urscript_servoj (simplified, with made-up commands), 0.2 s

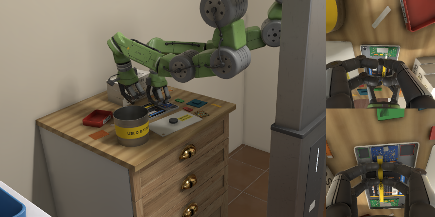R joints -32 12 50 32 37 -113 -101, 515 75 910, 1 1 -100, -98 18 -1, 3, tips 19 -10 130, 18 9 130, -18 10 130, -18 -9 130. L joints 6 -8 71 42 58 -135 -142, 521 215 971, -2 -13 -99, 99 -14 0, 0, tips 0 0 147, 18 -11 108, -18 -11 108, -18 11 108. Torso joints 806. Base. Camera -632 1230 1628, 63 -65 -41, -74 -67 -6
right: servoj([-0.5582, 0.2015, 0.8708, 0.5624, 0.6516, -1.9716, -1.7586])
right: rq_move(249)
right: set_thumb([0.019, -0.010, 0.130])
right: set_index([0.018, 0.009, 0.130])
right: set_middle([-0.018, 0.010, 0.130])
right: set_ring([-0.018, -0.009, 0.130])
left: servoj([0.1125, -0.1448, 1.2375, 0.7306, 1.0135, -2.3537, -2.4784])
left: rq_move(255)
left: set_thumb([0.000, 0.000, 0.147])
left: set_index([0.018, -0.011, 0.108])
left: set_middle([-0.018, -0.011, 0.108])
left: set_ring([-0.018, 0.011, 0.108])
set_torso([0.806])
set_base([0.000, 0.000, 0.0000])

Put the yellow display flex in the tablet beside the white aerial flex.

right: servoj([-0.5915, 0.2185, 0.8591, 0.5531, 0.6567, -1.9636, -1.7674])
right: rq_move(255)
right: set_thumb([0.019, -0.008, 0.129])
right: set_index([0.018, 0.007, 0.129])
right: set_middle([-0.018, 0.006, 0.128])
right: set_ring([-0.018, -0.006, 0.128])
left: set_index([0.018, -0.012, 0.109])
left: set_middle([-0.018, -0.011, 0.109])
set_base([0.000, 0.000, 0.0001])
